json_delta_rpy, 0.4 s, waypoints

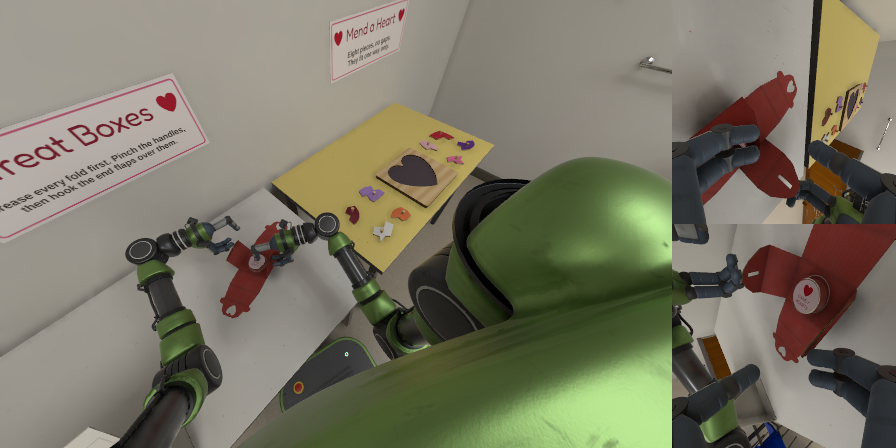R 475 2 912, 17 70 -69, -16 -67 -72, 45, tips 0 -32 130, 12 30 130, -12 31 131. L 617 53 913, 7 -72 -69, 7 -69 72, 46, tips 0 32 130, 12 -31 130, -12 -31 130. Base. Camera 95 -36 1570, 49 -29 -82, -51 -86 0

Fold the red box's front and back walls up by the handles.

{"right": {"position": {"x": 21.0, "y": 17.0, "z": 3.6}, "rotation": {"roll": 5.3, "pitch": -1.1, "yaw": 0.0}, "thumb": {"thumb_x": 0.0, "thumb_y": 0.5, "thumb_z": -0.1}, "index": {"index_x": 0.0, "index_y": 0.4, "index_z": 0.2}, "middle": {"middle_x": 0.0, "middle_y": -0.7, "middle_z": 0.0}}, "left": {"position": {"x": -22.0, "y": -17.5, "z": 3.2}, "rotation": {"roll": -5.5, "pitch": -0.5, "yaw": 0.1}, "thumb": {"thumb_x": 0.0, "thumb_y": 0.2, "thumb_z": 0.1}, "index": {"index_x": 0.0, "index_y": 0.3, "index_z": 0.5}}, "base": {"forward": -0.1, "left": 0.1, "turn_left": 0.0}}
